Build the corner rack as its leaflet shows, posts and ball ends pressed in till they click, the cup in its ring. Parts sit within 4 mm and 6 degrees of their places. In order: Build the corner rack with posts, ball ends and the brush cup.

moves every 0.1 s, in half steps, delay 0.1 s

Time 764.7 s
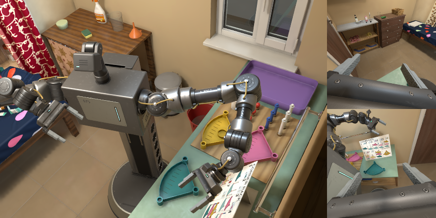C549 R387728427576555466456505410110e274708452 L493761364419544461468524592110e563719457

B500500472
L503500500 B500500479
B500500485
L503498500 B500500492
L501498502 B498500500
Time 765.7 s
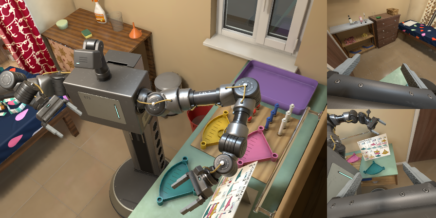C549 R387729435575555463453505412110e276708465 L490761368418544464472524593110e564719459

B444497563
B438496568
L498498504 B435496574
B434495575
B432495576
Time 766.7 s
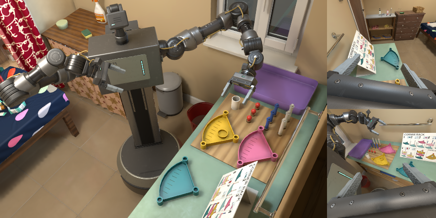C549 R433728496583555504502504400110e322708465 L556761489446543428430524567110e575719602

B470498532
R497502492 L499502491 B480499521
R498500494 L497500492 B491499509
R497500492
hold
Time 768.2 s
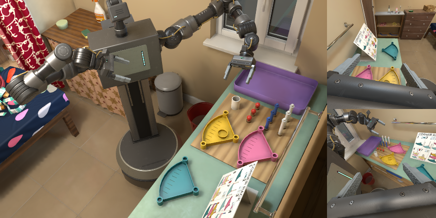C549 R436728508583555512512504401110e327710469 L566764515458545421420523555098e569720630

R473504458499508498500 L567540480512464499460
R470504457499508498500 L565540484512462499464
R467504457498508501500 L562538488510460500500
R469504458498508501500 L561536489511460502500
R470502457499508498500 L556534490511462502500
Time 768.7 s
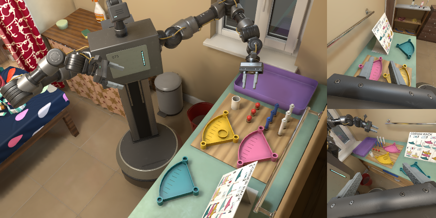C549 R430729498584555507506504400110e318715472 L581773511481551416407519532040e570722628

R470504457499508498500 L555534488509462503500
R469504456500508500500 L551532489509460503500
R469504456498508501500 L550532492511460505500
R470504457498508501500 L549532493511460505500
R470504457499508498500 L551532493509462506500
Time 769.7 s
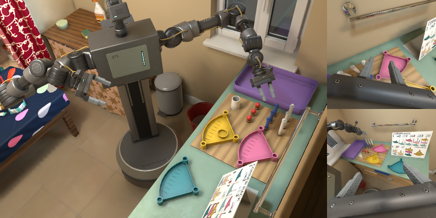C549 R414731476584554494492502400110e301725480 L608790507530566431406509468040e577733615

R470504457499508498500e473510521 L544538494506462508500
R469504456500508500500 L544540494504460509500
R467504457498508501500 L543542495504462509500
R470504457498508501500 L543546495504462509500
R470504457499508498500 L544552494505462511500
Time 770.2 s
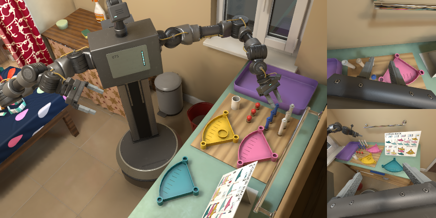C549 R406732465584554488485501401110e296728485 L620800505546572447421505438040e580746604

R470504457499508498500 L544560494504460509500
R470504457500508500500 L541566493501462509500
R473502465500508500500 L533568494501470509500
R480502475 L522562497502478506500
R489500484498504501500 L512544499501488502500
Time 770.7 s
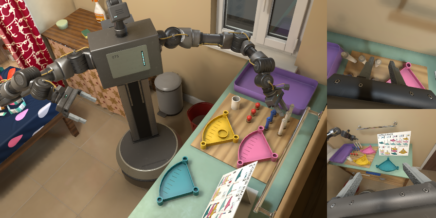C549 R399733454583553482479501402110e293730488 L630816504553578465445500417040e580759589

R493500490 L504526499
R497500495 L502510499
hold
L500500500
hold
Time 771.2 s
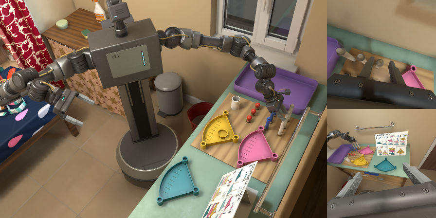C549 R397733452582553481477500403110e292730488 L632823503554578469449500414040e579762586

hold
L502516499
L505532497
L508552497
R500500500 L510560498
L510560498
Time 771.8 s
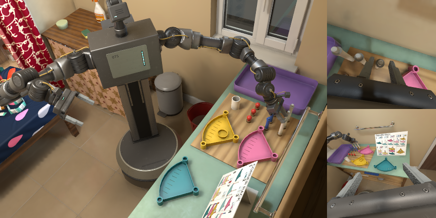C549 R397733452582553481477500403110e292730488 L633829503554578468449500414040e579765585

L508550497499498498500
L506534498
L502522499
L502510499
hold
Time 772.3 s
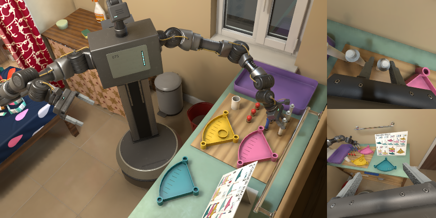C549 R397733452582553481477500403110e292730488 L635840502554578469450500413040e577770582

hold
L498498501500500500460
hold
hold
hold
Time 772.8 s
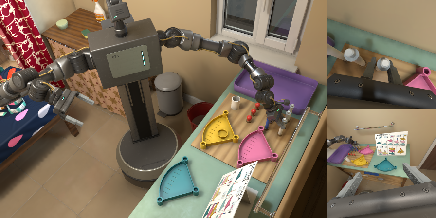C549 R397733452582553481477500403110e292730488 L635841502554578469450500413023e577770582

hold
hold
L500500500
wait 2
L500480500
L499456498
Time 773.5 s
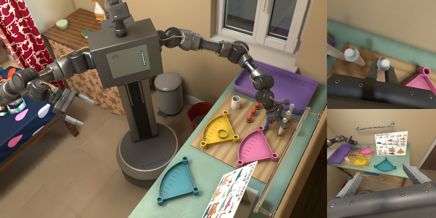C549 R397733452582553481477500403110e292730488 L635840502554578469450500413018e577770583

L487430492498504501500
L467418481500508500500
L441422468500510500500e507470493
L422434454501512502500
L409446446501514502500
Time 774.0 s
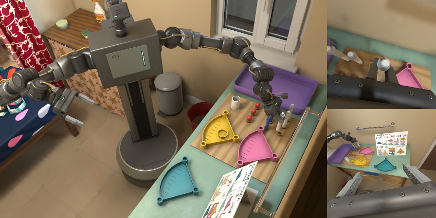C549 R397733452582553481477500403110e292730488 L626823498553578465445500416018e579764584

L405456444501516502500
L401464442500516500500
L398468442500518500500
L397470440500520500500e490502444
L397474440501520502500e492482440
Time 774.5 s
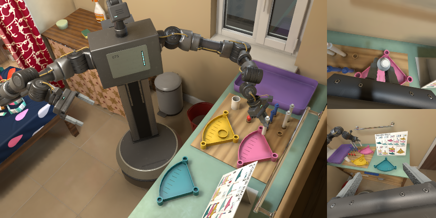C549 R397733452582553481477500403110e292730488 L601812483547578458433500425018e578764574

L394478440501520502500e493468437
L396480441500522500500e491464438
L393482441500524500500e487462436
L396484441501522502500e486460434
L393486441501522502500e481458430
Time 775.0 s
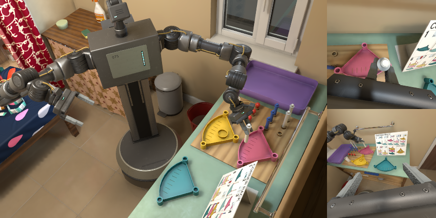C549 R397733452582553481477500403110e292730488 L574807468538578450420500440018e575757558

L396490441500524500500e475456432
L393492441500524500500e471450430
L397492443500524500500e468458432
L395494444500524500500
L394496442500524500500
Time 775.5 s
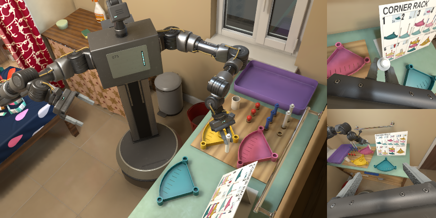C549 R397733452582553481477500403110e292730488 L547805452527578443410500457018e568745540

L394500442500524503500
L393502441500524503500
L394504442500524500500
L392506443500524500500
L394508442500522500500
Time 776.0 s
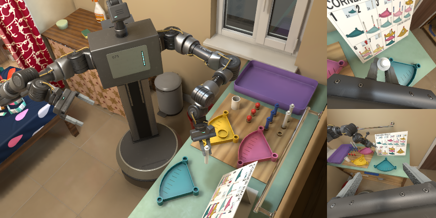C549 R397733452582553481477500403110e292730488 L517805436512578439402500480018e552747520

L395510444498520501500
L395512444498520501500
L395516444498520501500
L396522446499520498500
L396526446499518498500
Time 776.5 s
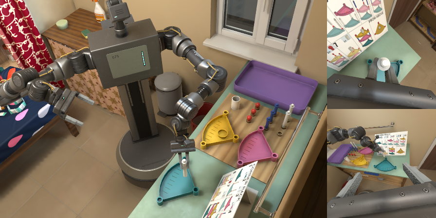C549 R397733452582553481477500403110e292730488 L490809421501578438400500498018e534750506

L399532446500518500500
L403538448498516501500
L407550450498514501500
L418560455498512501500
L441562468498510501500
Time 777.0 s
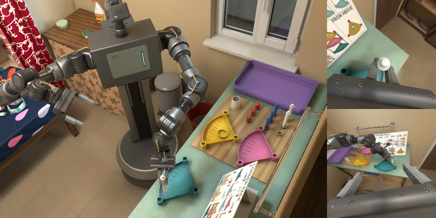C549 R397733452582553481477500403110e292730488 L467819409493578438401499510018e515754498

L466560482497506500500
L488544494499504498500
L500528500500502500500
L504510499
hold
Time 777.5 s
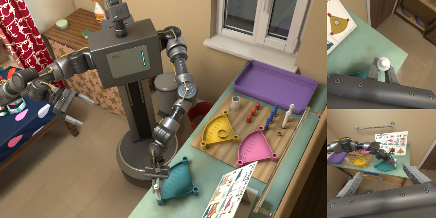C549 R397733452582553481477500403110e292730488 L460830405490578438401500515018e503761497

hold
hold
L501506502
L501512502500500497500
L498520501
L498524501
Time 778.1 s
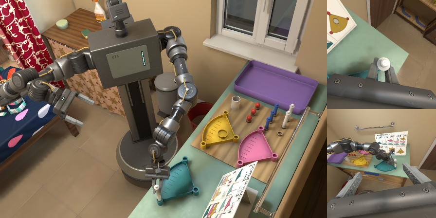C549 R397733452582553481477500403110e292730488 L460832405491578438401500515018e503762497

L500528500
L502526499
L500522500
L501520502
L501524502
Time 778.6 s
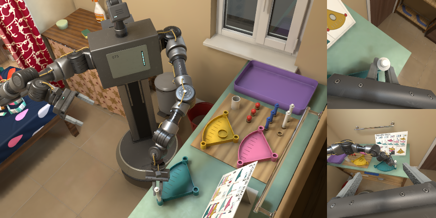C549 R397733452582553481477500403110e292730488 L460837405491578438401501515018e501765497

L502526499
hold
hold
L502512499
L502502499503500500522
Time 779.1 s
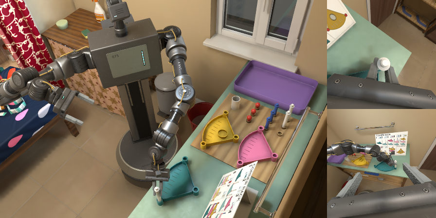C549 R397733453582553480477500403110e292730488 L460837405491578438401501515018e500766497

L502500499
L501500502500500500500
hold
hold
hold
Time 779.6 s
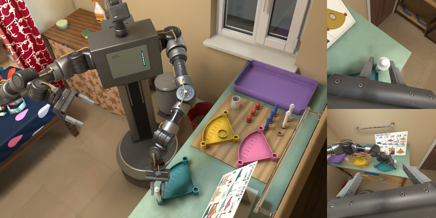C549 R397733452582553481477500403110e292730488 L460837405491578438401500515040e501765497

hold
hold
hold
hold
L501478504
L501456509
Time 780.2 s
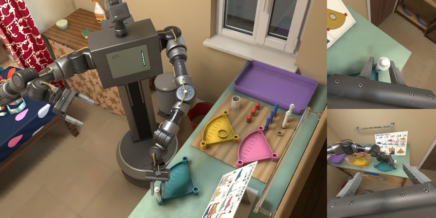C549 R397733452582553481477500403110e292730488 L460837406491578438401501515040e501765497

L508434521500496500500
L517424539500494500500
L537424557500490500500
L559432566501488502500
L576446571501486502500
